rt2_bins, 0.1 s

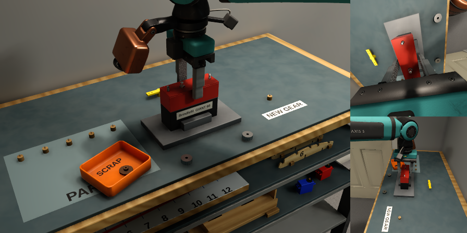R 635 411 109, 0 0 -100, -100 -4 0, 53. Camera 6 755 520, 74 -36 -56, -45 -89 -2

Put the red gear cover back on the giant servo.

0 128 128 128 128 128 128 111
